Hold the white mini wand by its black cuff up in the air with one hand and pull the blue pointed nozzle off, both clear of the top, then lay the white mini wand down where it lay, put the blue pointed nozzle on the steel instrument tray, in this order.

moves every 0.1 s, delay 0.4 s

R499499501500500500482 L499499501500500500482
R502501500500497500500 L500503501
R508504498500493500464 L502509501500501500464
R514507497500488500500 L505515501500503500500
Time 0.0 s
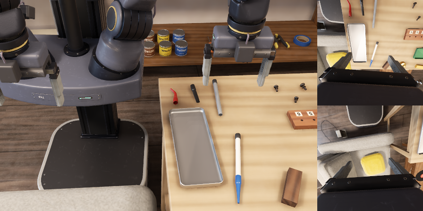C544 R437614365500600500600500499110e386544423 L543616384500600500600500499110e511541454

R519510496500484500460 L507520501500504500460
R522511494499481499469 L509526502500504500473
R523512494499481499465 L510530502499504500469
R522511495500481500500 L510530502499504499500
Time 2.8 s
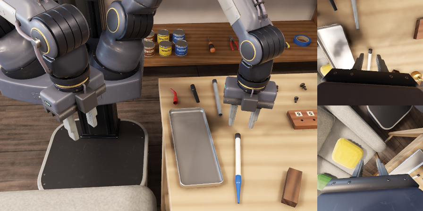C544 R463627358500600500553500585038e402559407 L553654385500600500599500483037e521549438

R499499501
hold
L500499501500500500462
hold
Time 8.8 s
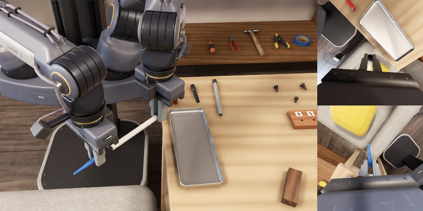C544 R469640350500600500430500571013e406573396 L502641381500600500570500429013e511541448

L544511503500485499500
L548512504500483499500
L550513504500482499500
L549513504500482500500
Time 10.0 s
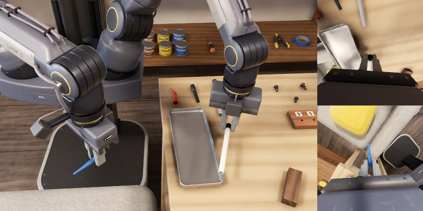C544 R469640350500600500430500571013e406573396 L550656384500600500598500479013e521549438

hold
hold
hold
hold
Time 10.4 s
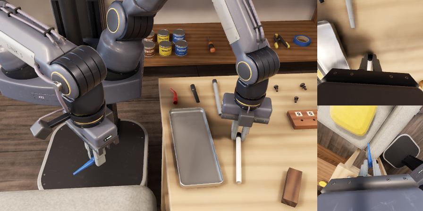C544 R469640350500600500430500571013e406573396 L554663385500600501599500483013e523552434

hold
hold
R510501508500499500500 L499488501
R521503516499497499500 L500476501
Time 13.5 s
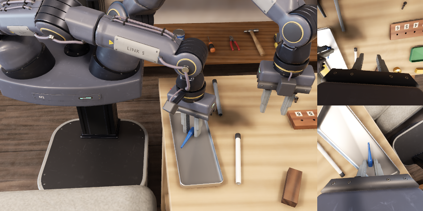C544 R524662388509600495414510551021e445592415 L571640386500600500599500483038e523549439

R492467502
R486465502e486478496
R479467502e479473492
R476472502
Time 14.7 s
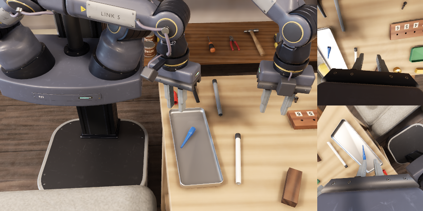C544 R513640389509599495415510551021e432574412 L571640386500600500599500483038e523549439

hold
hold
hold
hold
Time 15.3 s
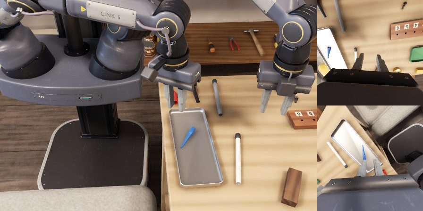C544 R513640389509600495414510551021e432574412 L571640386500600500599500483038e523549439

hold
hold
hold
hold
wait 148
done
